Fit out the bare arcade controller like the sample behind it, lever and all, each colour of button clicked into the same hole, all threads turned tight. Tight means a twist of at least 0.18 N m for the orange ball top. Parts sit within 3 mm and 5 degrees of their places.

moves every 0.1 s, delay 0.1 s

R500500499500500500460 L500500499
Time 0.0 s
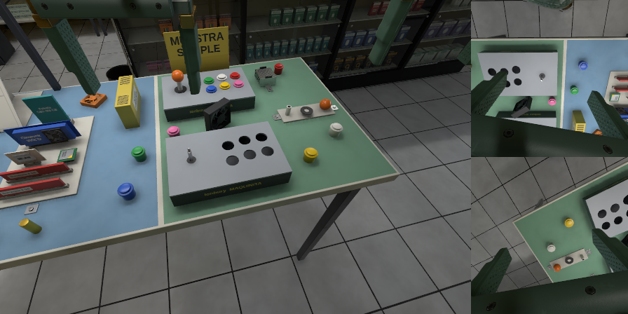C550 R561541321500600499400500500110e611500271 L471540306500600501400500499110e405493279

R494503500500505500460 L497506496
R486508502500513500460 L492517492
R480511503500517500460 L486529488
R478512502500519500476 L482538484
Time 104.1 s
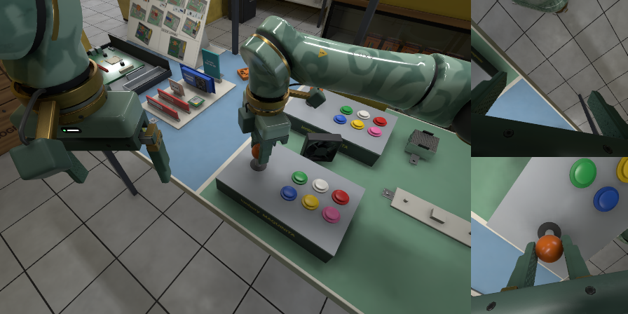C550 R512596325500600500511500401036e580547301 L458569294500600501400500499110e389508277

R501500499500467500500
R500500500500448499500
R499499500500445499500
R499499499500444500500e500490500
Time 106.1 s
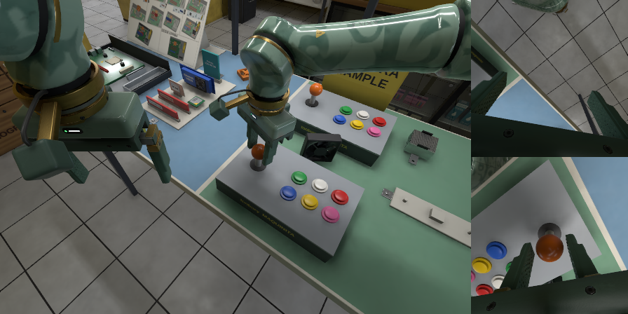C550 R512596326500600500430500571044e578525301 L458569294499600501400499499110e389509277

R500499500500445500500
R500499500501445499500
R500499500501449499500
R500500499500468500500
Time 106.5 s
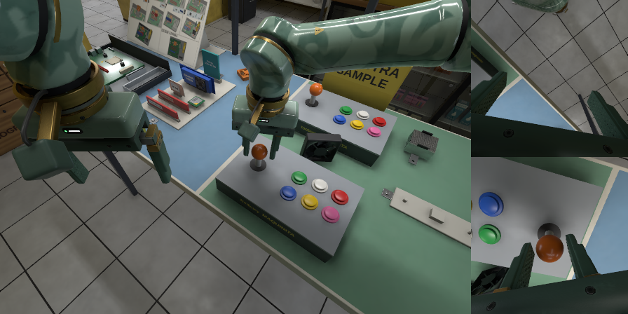C550 R512596326500600501400500496044e577522301 L458569294499600501400499499110e389509277

R500500499500489500500
hold
hold
R500499500500524500485
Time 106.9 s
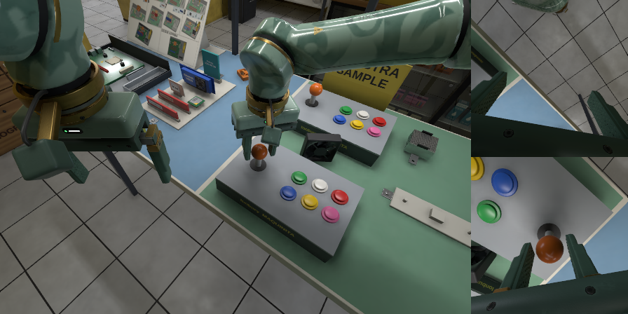C550 R512596326500600500403500478044e577522301 L458569294499600501400499499110e389509277

R500499500500547500500e503508501
R500499499500554501500
R500499499500555501500
R500499499499556501500
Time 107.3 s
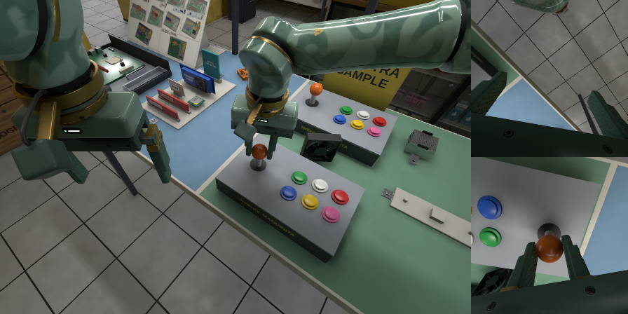C550 R512596325500600500409500542033e578524301 L458569294499600501400499499110e389508277

R500499499500555501494
R500499499500555501500
R501499499500554501500
R501499499500554501500
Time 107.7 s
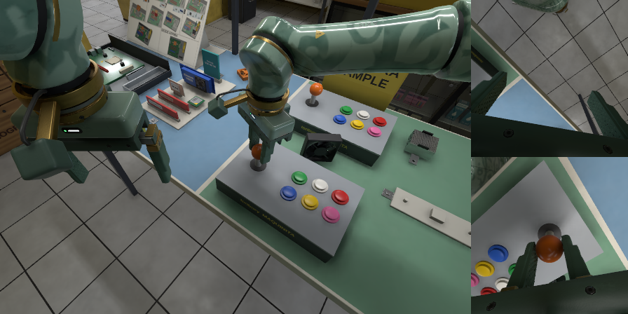C550 R512596326500600500470500596033e579528301 L458569294499600501400499499110e389508277

R501499499500555500500
R501499499499556500500
R501499499499555500500
R501499499499554500500
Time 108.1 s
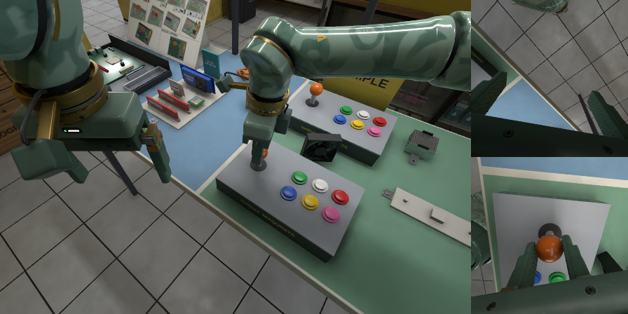C550 R512596326500600500551500586033e580531301 L458569294500600501400500499110e389508277

R501499499500555501500
R501499499500555501500e503514500
R501499499499555501500
R501499499499555501500
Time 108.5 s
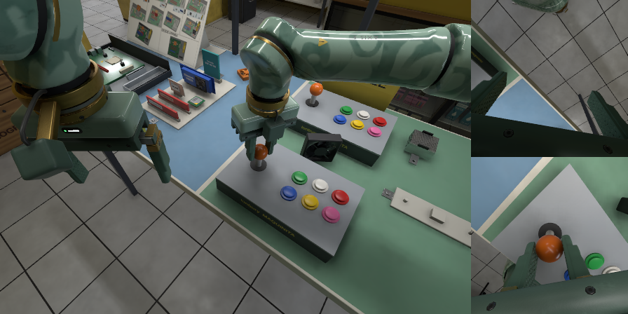C550 R512596326500600501598500520033e580536302 L458569294500600501400500499110e389508277

R501499499500556501500
R501499499500555501500
R501499499499554501500
R501499499499556501500
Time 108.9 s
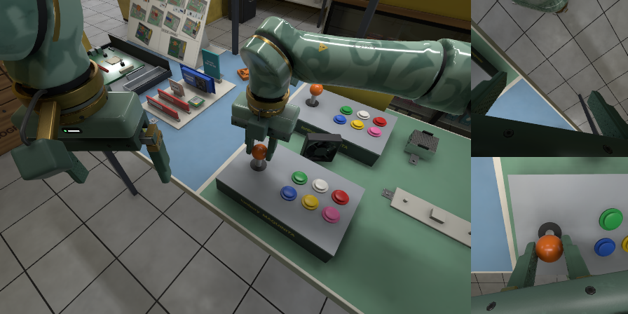C550 R512596326500600500581500442033e580542302 L458569294500600501400500499110e389508277

R500499499500493500500
hold
hold
hold
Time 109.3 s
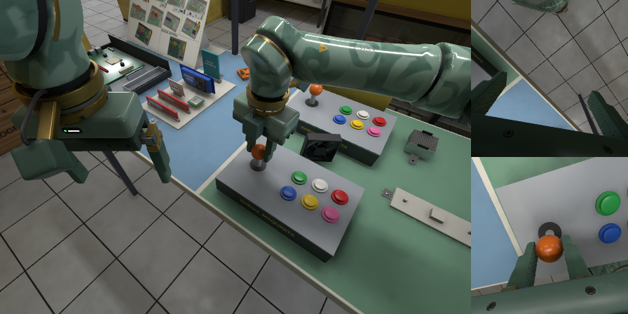C550 R512596326500600500578500438033e580541302 L458569294499600501400499499110e389509277

hold
R500500499500510500500
R500500499500521500500
R500500499500525500500
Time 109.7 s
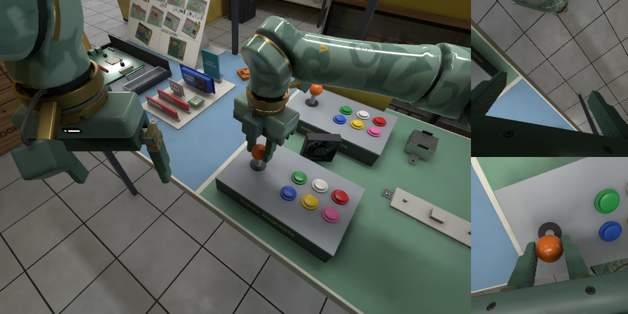C550 R512596326500600500568500427034e580542302 L458569294499600501400499499110e389509277

R501500499500524500500
R501500499500515500500
hold
hold
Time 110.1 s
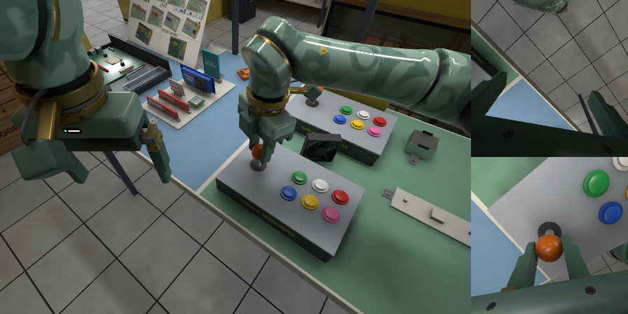C550 R512596326500600501551501414033e580543302 L458569294499600501400499499110e389508277

R501500499500501500515
hold
R500500499
hold
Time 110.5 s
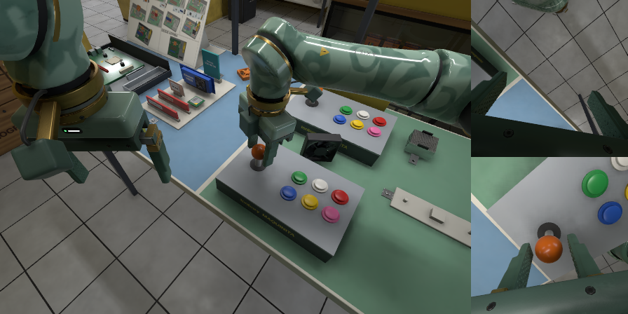C550 R512596326500600501550501413048e580543302 L458569294499600501400499499110e388508277

R500497499
R500485499
R501473496500500500512
R508468482
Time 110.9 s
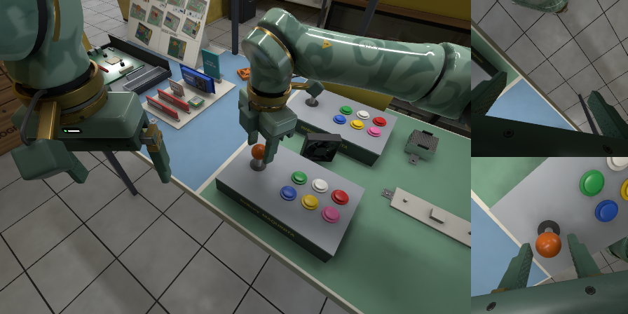C550 R512590325500600501550501413059e581540302 L458569294499600501400499499110e388508277

R516468467
R520469459
R520471458
R516478466
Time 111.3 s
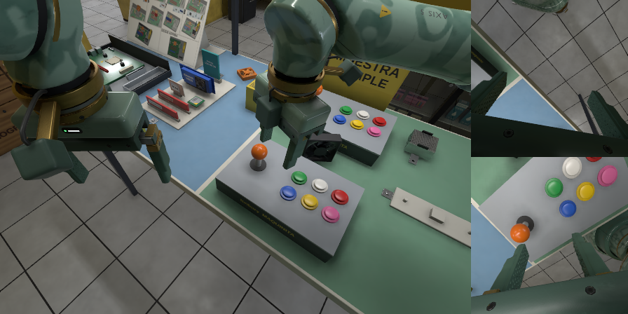C550 R520577309499600501550501413060e590533298 L458569294499600501400500499110e388509277

R511485476
R506492487
hold
hold
